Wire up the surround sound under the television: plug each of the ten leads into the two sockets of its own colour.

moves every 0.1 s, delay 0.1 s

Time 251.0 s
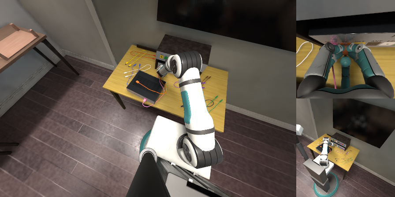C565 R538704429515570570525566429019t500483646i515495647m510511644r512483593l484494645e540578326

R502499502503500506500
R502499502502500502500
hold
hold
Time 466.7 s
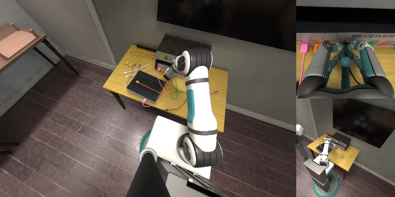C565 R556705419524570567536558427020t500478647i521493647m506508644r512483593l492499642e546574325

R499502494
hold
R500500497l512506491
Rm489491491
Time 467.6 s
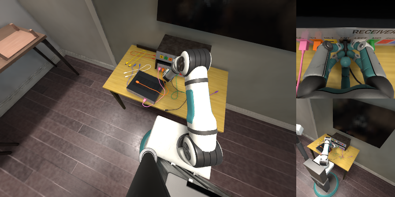C565 R555706418524569568536558427022t500478647i521493647m510508642r512483593l490494641e545574324

Rm502506503l494500503
Rm498502503l498501503
Rm496499502l502502502
Rm497499502l502502502
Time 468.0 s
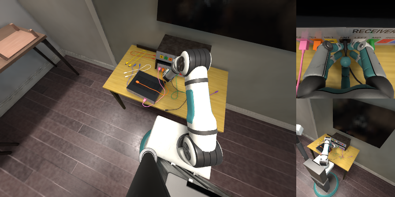C565 R555706418524569568536558427025t500478647i521493647m512514645r512483593l483493644e545574325

Rl501501502
hold
hold
R498485491m499500500
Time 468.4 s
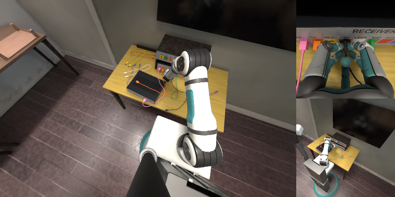C565 R555706418524569568536558427024t500478647i521493647m510513647r512483593l485495646e545574325

R494472482
R491465472
R488466465500499501500
R484468460
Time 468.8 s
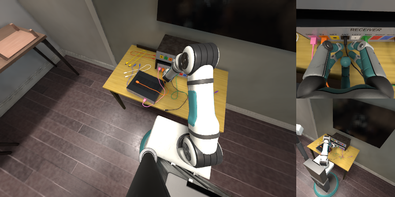C565 R551693407524569568537559428024t500478647i521493647m509513646r512483593l485495646e544560316

R482472458500500500500
R482472459
R484473461
R488476467
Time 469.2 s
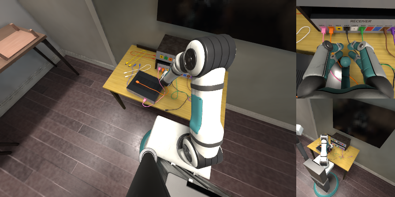C565 R543681390523569569537559428024t500478647i521493647m509513646r512483593l485495646e540546302

R492480474
R496488485499501500500
hold
hold
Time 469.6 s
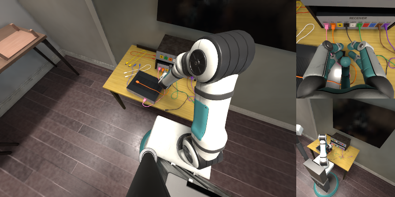C565 R541675383524569568536558427024t500478647i521493647m509513646r512483593l485495646e539541296

hold
hold
B502504500
B504511500
